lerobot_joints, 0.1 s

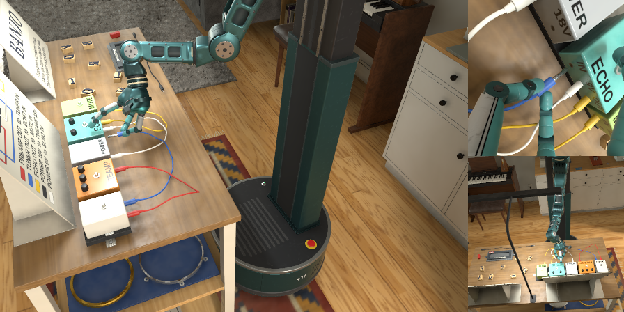R joints 22 17 75 34 -97 37, 519 -98 867, 47 -5 -88, 36 -90 24, 63, tips 0 -12 150, 82 47 146, -11 6 150. Torso joints 786. Base. Camera 675 926 1668, -35 -65 -68, -89 46 1
{"j1.pos": 22.4, "j2.pos": 17.2, "j3.pos": 75.2, "j4.pos": 33.7, "j5.pos": -97.4, "j6.pos": 37.4, "grip.pos": 42, "thumb_x.pos": 0.0, "thumb_y.pos": -11.9, "thumb_z.pos": 149.5, "index_x.pos": 81.8, "index_y.pos": 47.2, "index_z.pos": 146.2, "middle_x.pos": -10.9, "middle_y.pos": 6.3, "middle_z.pos": 150.2, "t1.pos": 785.8, "forward.pos": 0.0, "left.pos": 0.0, "turn_left.pos": 0.0}

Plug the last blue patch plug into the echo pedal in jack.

{"j1.pos": 22.0, "j2.pos": 18.6, "j3.pos": 73.2, "j4.pos": 33.7, "j5.pos": -96.6, "j6.pos": 37.3, "grip.pos": 50, "thumb_x.pos": 0.0, "thumb_y.pos": 15.2, "thumb_z.pos": 130.9, "index_x.pos": 82.1, "index_y.pos": 47.3, "index_z.pos": 146.1, "middle_x.pos": 24.1, "middle_y.pos": -13.6, "middle_z.pos": 118.2, "t1.pos": 785.8, "forward.pos": 0.1, "left.pos": 0.0, "turn_left.pos": 0.0}
